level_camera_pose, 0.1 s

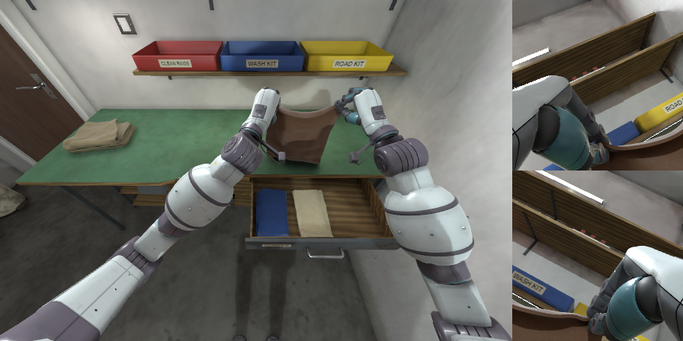R 288 288 548, -19 41 89, -8 -91 41, 0, tips 19 49 153, 30 63 155, 7 63 154. L 61 291 552, 28 43 86, -13 90 -41, 0, tips 22 -47 154, 31 -63 155, 7 -59 154. Base. Head 0 49. Camera 1464, 0 75 66, 100 0 0
R572572387481541589492409541000t500500500i500500500m500500500 L515573388528543586487590459000t500500500i500500500m500500500 B500500500 E500500

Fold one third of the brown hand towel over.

R564565386479539590491408538000t507536484i499474488m500491495 L507566387528540587488592462000t504463483i497525488m500510494
